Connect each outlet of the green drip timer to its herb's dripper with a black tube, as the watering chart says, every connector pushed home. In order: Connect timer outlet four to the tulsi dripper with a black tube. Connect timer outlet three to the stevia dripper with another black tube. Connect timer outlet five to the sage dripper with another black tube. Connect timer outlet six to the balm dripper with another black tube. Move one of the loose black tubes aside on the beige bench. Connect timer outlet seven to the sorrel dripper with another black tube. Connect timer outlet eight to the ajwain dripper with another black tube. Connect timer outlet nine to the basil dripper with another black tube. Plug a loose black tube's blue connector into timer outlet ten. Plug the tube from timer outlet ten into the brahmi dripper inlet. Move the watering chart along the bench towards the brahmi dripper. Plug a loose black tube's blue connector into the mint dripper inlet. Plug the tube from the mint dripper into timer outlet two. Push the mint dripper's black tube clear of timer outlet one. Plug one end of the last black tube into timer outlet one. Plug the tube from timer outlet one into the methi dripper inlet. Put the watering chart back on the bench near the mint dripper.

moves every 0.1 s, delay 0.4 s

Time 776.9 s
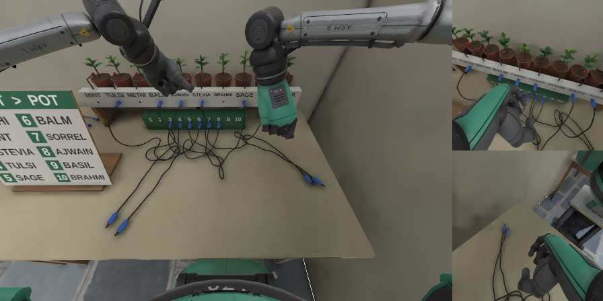C550 R535568332518588544529538412015t517526606i517568608m506543574r490541566l479539560e586508291 L473556354562578506551466421014t517474606i517432608m506457574r490460566l479461560e390524277 E500543

R506512493498505499500 L510502497501503500500
R509517491497510498500 L514504496501505500500
R512519491496514498500 L517505495501507501500
R513518493495517498500 L517506494501508501500
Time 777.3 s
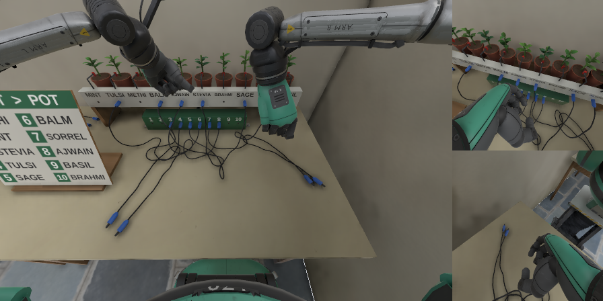C550 R536568332518588544530538412015t517526606i517568608m506543574r490541566l479539560e586507291 L473556354562578506551465421014t517474606i517432608m506457574r490460566l479461560e391524277 E500543

R513515495494517497500 L516505494502508500500
R512511497494517497500 L515504495502509500500
R511510498495517498500 L514503496502509500500
R511509499495518499500 L513504496502508500500
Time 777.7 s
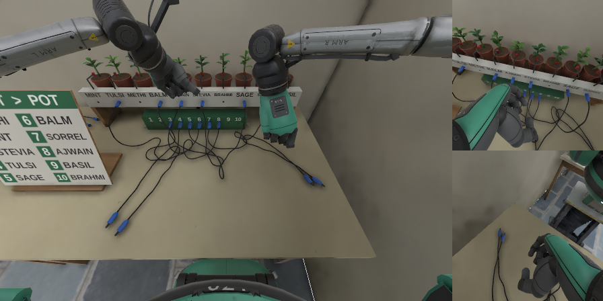C550 R539574329525589538519534408015t517526606i517568608m506543574r490541566l479539560e588510291 L478557352562578503546467417014t517474606i517432608m506457574r490460566l479461560e393524279 E500543

R511509500495518499500 L513504496502508500500
R512508501495517499500 L512504496502509500500
R511508501494517499500 L512503496502509500500
R511508501494517499500 L512503496502508500500
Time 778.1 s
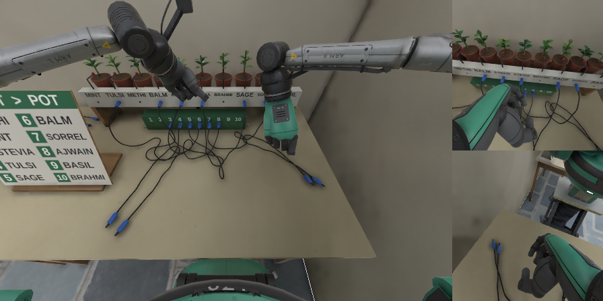C550 R545580326536590523496526404015t517526606i517568608m506543574r490541566l479539560e589514291 L485559350561579497535469412014t517474606i517432608m506457574r490460566l479461560e394526280 E500543

R511508502495517499500 L512503496502508499500
R512508502495518500500 L512504495502509499500
R512509502495518500500 L512504495502509500500
R512511502495517500500 L513503495502508500500
